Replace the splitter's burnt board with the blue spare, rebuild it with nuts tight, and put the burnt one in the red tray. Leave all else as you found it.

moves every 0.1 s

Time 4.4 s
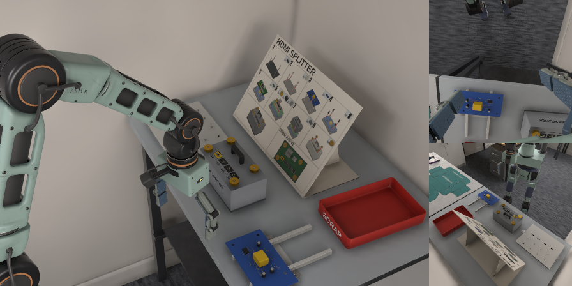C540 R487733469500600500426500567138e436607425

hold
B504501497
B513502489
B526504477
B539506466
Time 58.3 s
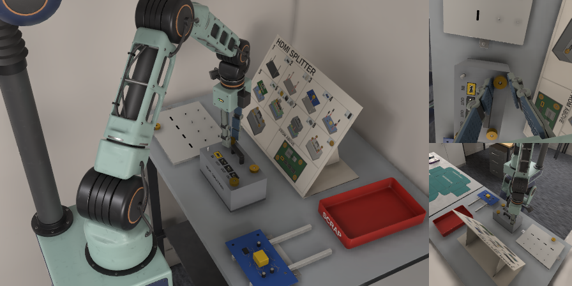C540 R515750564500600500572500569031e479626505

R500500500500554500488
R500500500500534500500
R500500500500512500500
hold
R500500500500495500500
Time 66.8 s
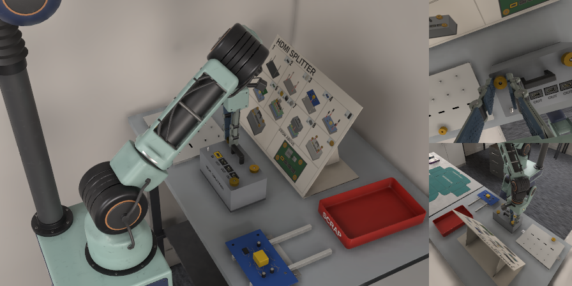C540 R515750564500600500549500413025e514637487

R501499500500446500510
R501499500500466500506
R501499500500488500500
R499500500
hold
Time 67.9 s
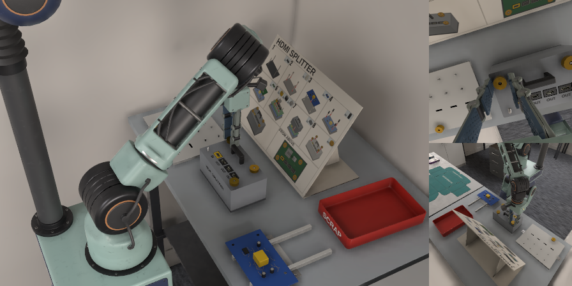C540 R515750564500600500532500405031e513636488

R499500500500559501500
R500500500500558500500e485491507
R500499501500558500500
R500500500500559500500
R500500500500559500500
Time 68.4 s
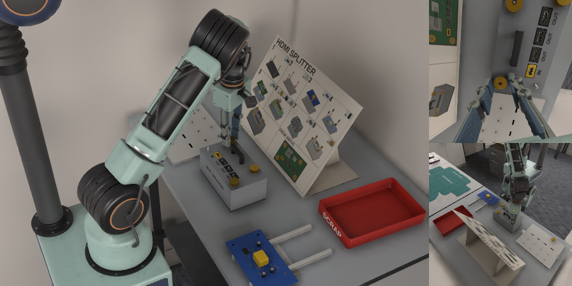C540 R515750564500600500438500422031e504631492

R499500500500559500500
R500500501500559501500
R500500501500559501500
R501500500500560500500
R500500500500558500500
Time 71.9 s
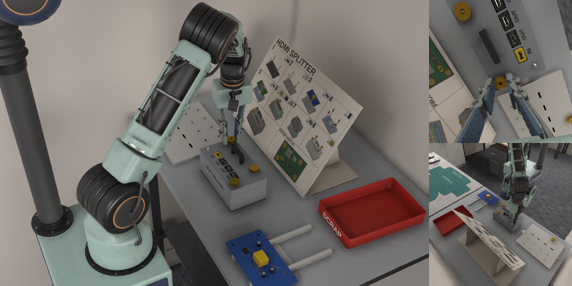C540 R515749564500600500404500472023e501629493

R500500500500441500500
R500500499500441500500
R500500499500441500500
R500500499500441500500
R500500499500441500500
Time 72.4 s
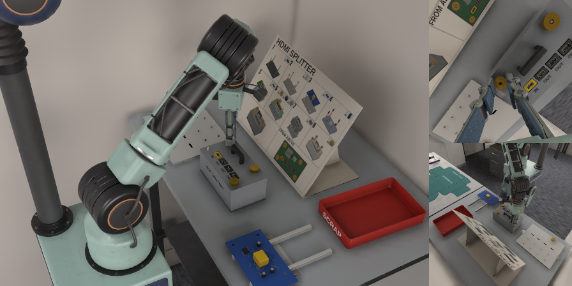C540 R515749564500600500494500400023e510634489

R500500499500440500500
R500500499500440500500e519514491
R500500499500445500510
R501500499500467500507
R500500499500489500500
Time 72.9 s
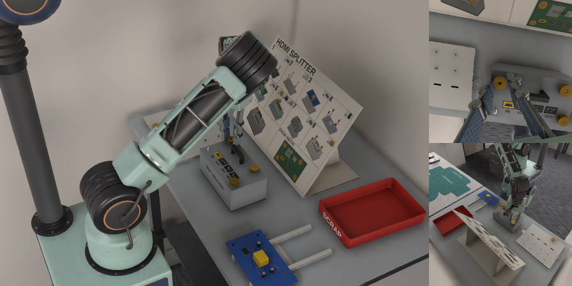C540 R515749564500600500577500437027e519640486

R499500501
R500500501
hold
hold
R500500500500525500500
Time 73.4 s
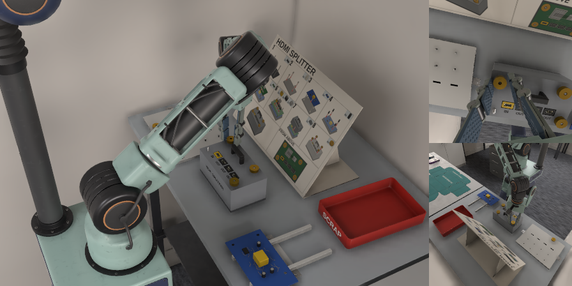C540 R515749564500600500580500440031e519640486

R499500500500550500500
R499500500500558500500
R500500500500558500500
R500500500500559500500
R499499500500559500500
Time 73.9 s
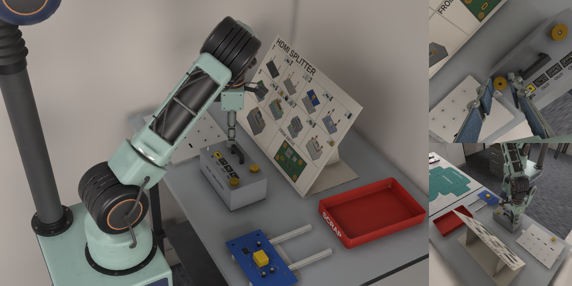C540 R515749564500600500488500401031e510633489

R499500500500559500500e485492506
R500500501500559500500
R500500501500558500500
R500500500500559500500
R500500500500559500500
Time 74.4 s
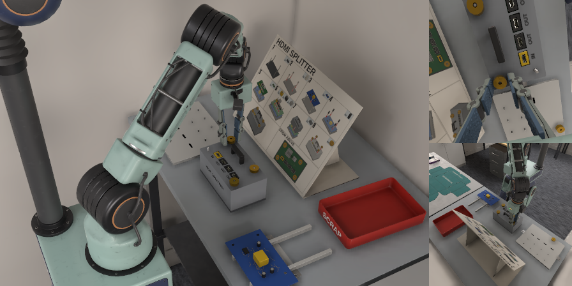C540 R515749564500600500406500467031e501629493

R500500500500560501500
R500499501501559500500
R501500500500559500500
R500500500500559500500
R501500500500558500500
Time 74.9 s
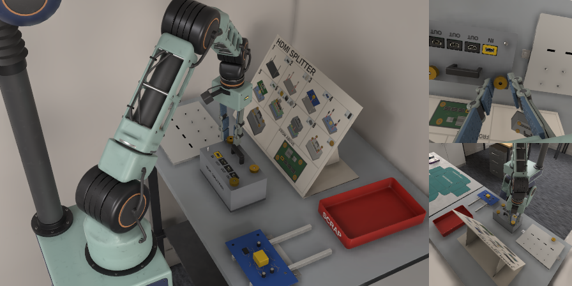C540 R515749564500600500430500572031e491626498

R500500500500558500500
R500500500500559500500
R500500500500559501500
R500500499500559501500
R500501499500559500500
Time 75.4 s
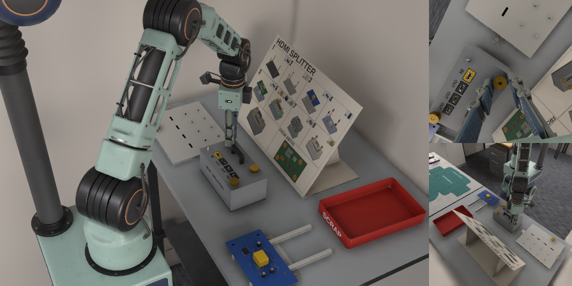C540 R515749564500600500523500597031e482626502

R500501500500559500500
R500500500500559500500
R500500500500555500488e488501507
R500500500500534500500
hold
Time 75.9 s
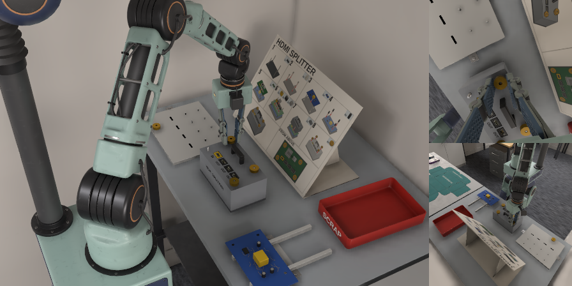C540 R515749564500600500596500528026e475626506

hold
R501500500500496500500
R501500500500475500500
R501500500500452499500
R501499500500442499500
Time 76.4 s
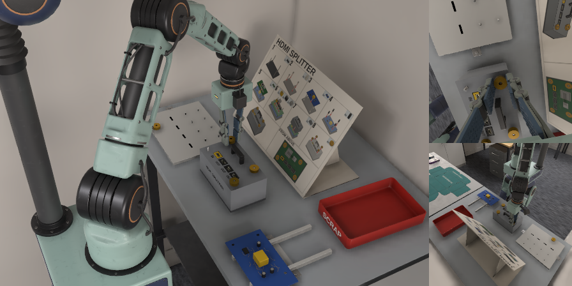C540 R515749564500600500581500558025e478626505

R501499500500442500500
R501499500500441500500
R501498500500441500500
R500498500500440500500
R500499500500440500500
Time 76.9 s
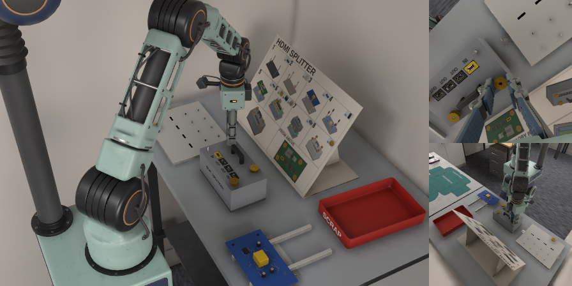C540 R515749564500600500484500599025e487626500

R500500500500441500500
R499499500500445500500
R499499500500465500500
R500500500
hold
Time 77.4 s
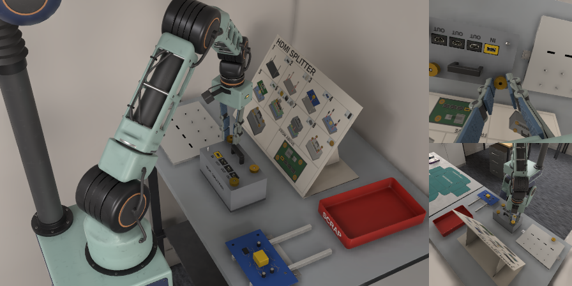C540 R515749564500600500420500560025e492626497

hold
R496483502
R491468505500502500500
R476471513500506500500
R462485521500509500500
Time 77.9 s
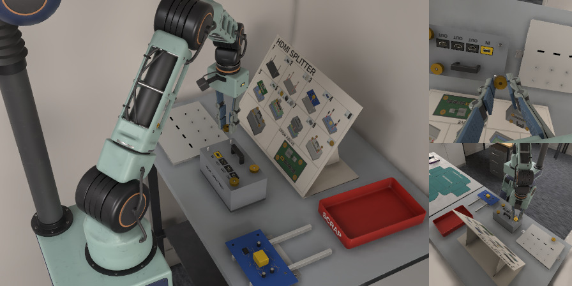C540 R510739567500600500423500564025e488623496

R456495526500511500500
R454498527500512500500
R455500525500511500500
R455502526501511501500
R455506525501511501500
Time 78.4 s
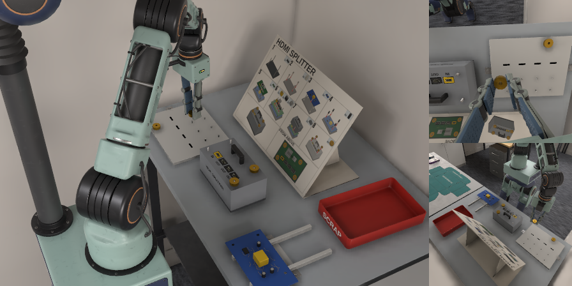C540 R485738581500600500438500579025e476625505

R457511524500511500500
R461522522500510500500
R466532520501508501500
R476541514501506501500
R485546509501504500500e496526520
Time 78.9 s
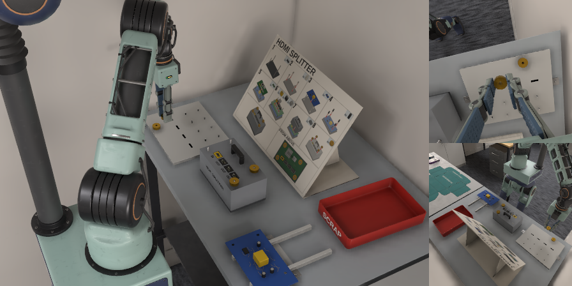C540 R466752592500600499453501588025e467636517

R493543505
R497536501
R500526499
R500515500
R500506500
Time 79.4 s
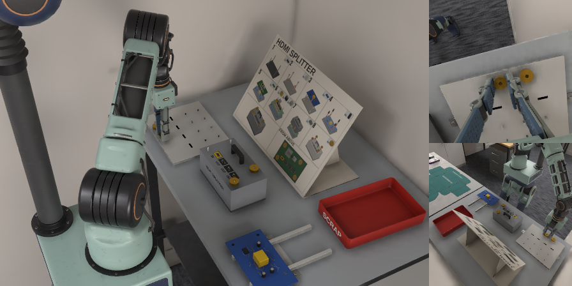C540 R464769593500600500454500589025e467646524

hold
hold
R500503500499500500510
R500503500500500500509
hold
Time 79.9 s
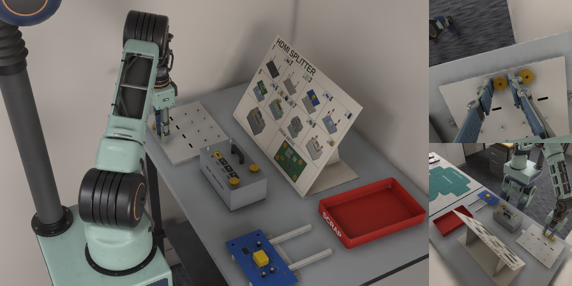C540 R464770594500600500454500589034e467646524

hold
R501501499
hold
hold
R501483499
R502464498
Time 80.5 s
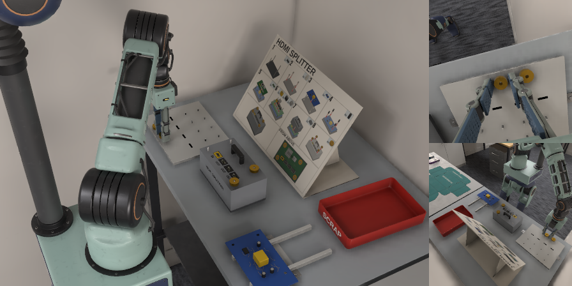C540 R464767593500600500454500589034e467644523

R505452495500500500500
R510451491
R519455484
R527462476
R534474470
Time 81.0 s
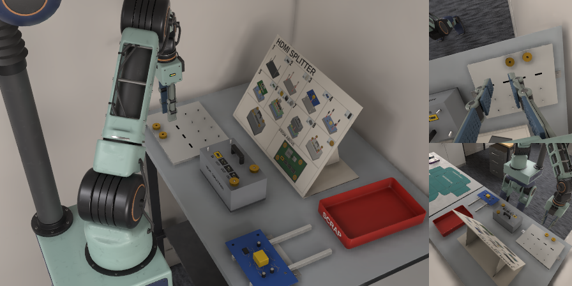C540 R472743586500600501454499589034e470629510

R538485467
R539494466
R540498465
R540500465
R541500465
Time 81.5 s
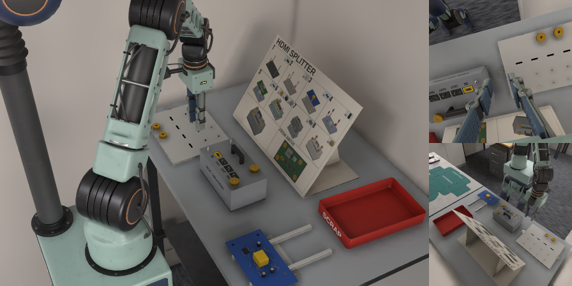C540 R493739567500600501454499589034e478619496

R540500465
R541500464
R540500464
R540500465
R540500465
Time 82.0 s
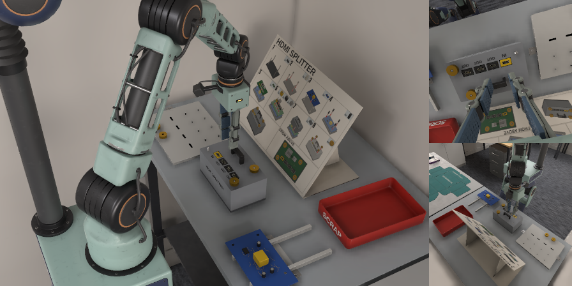C540 R513739550500600501454499589034e485615485

R539501466
R531506472
R522510480
R511508491
R503503498
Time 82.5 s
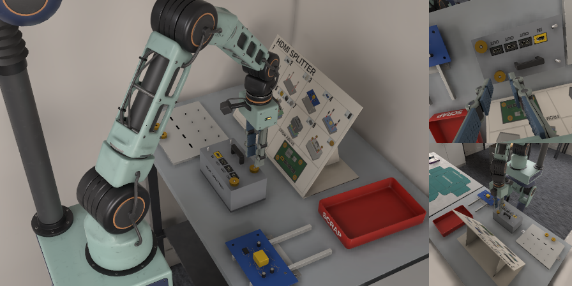C540 R530741535499600500454499589034e490615480

R500500500
hold
R500501500
R500509500
R499518500
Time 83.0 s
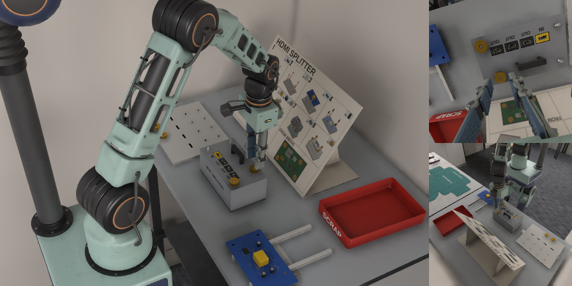C540 R530744535500600500454500589034e491616481

R499520500
R500517500
R500509500
hold
R500500500
R500500500500500500480
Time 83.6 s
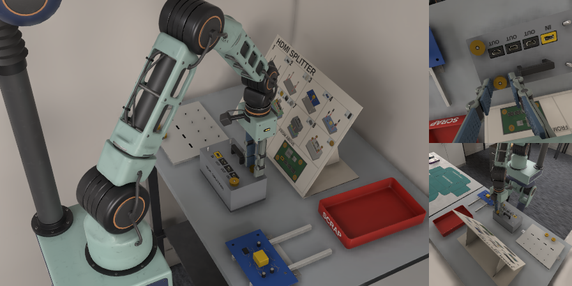C540 R530750535500600500454500589034e493618484

hold
hold
hold
hold
hold
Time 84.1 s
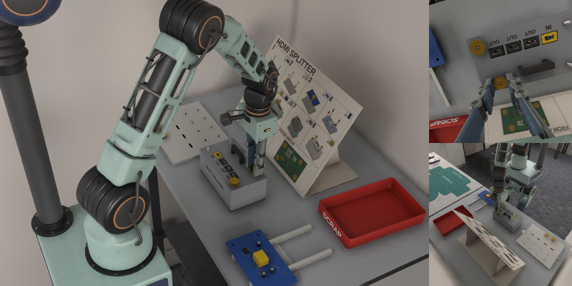C540 R530750535500600500454500589025e493619484

hold
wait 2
R500500501500475499500
R500500501500450499500e514501488
R500500500500442500500
R500500500500441500500
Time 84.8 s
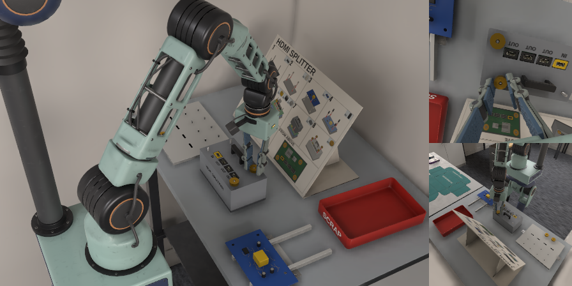C540 R530750535500600500413500549025e498619480

R500500500500440500500
R500500500500440500500
R499500500500440500500
R499500500500441499500
R499500500500442499500
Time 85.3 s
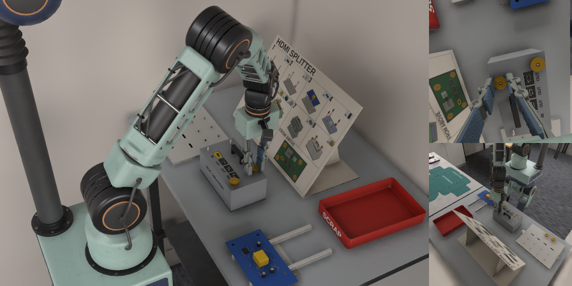C540 R530750535500600500419500442025e506622474

R500499500500441500500
R500499500500441500500
R500499499500441500500
R500499499500441500500
R500499499500446500510
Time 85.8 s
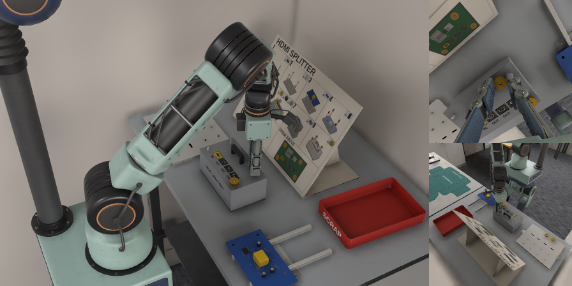C540 R530750535500600500518500402025e515626467

R500499500500467500506
R500500500500488500500
hold
hold
hold
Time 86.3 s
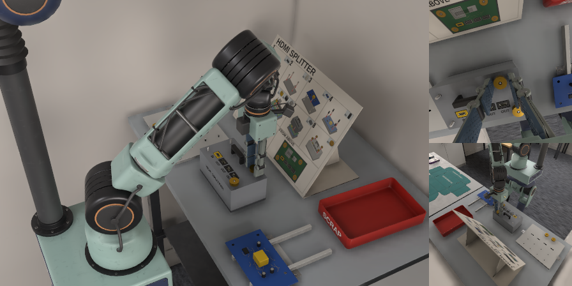C540 R530750534500600500546500411031e517628465

R500500500500525500500
R499500500500550500500
R499500500500559500500
R500500500500559500500
R500500500500559500500
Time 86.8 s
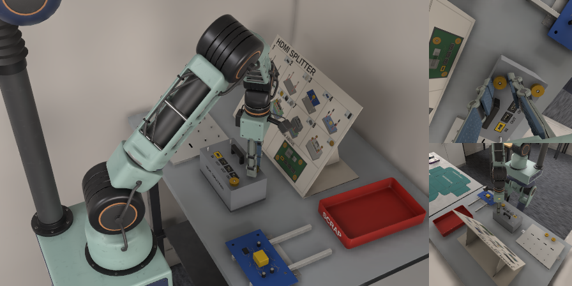C540 R530750534500600500457500410031e510624470

R500500501501559500500
R500500500501559500500
R500499500500559501500
R500500500500559501500
R500500501500559500500
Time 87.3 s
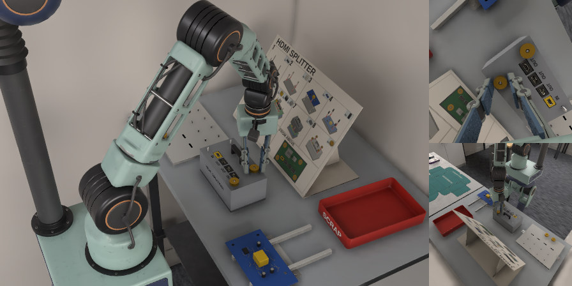C540 R530750535500600500400500501031e501620477

R500500500500558500500
R500500500500559500500e489498509
R500500500500559500500
R501500500500560501500
R500500500500559501500
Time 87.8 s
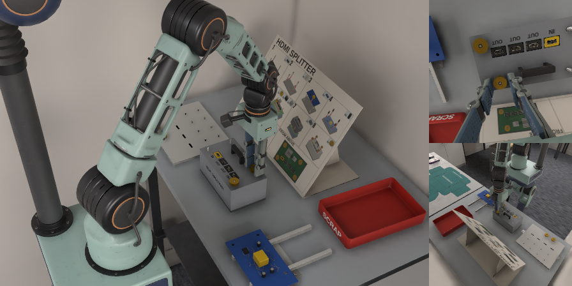C540 R530750535500600500458500591031e495618483

R500500500500559500500
R500500500500558500500
R500500500500559500500
R501500500500559500500
R500500500500559500500
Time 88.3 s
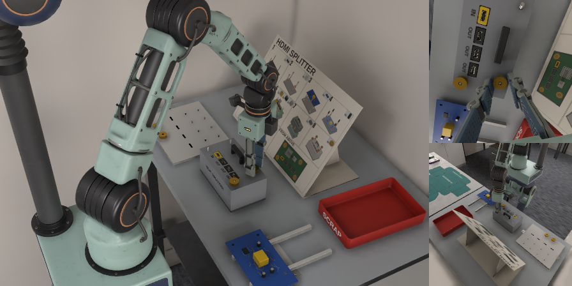C540 R530750535500600500563500578031e487618489

R500500499500559500500
R500500499500559500500
R500500499500559500500
R500501500500555500488
R500501500500534500500
